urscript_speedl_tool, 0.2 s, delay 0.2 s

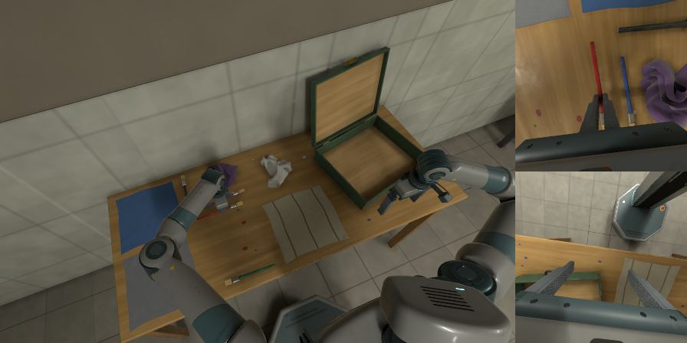R 474 918 434, 0 100 0, -93 0 -36, 128. L -200 1121 521, 0 100 0, -37 0 93, 10. Base. Camera 1168, -3 84 54, 100 4 0

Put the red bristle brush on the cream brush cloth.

speedl(in_tool([0.000, 0.000, 0.000, 0.00, 0.00, 0.00]), a=5) # right
rq_move(0) # right
speedl(in_tool([-0.185, -0.063, -0.012, 0.00, 0.00, 0.00]), a=5) # left
rq_move(241) # left
set_base([0.000, 0.000, 0.00])
